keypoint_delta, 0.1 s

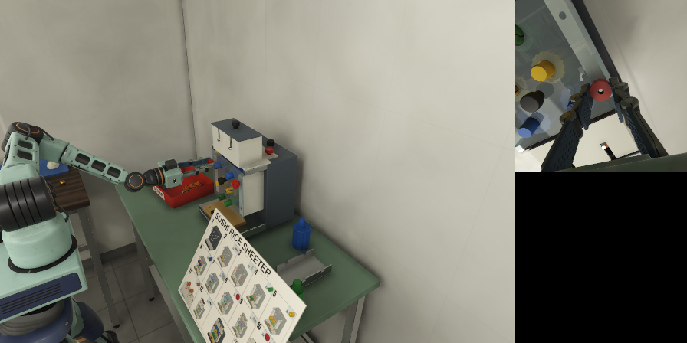R -197 600 1170, 84 1 54, -52 -22 83, 29. Base. Camera 841, 0 48 88, 100 0 0

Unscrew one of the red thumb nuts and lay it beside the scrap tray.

R498499501497488504500508497 B500500500
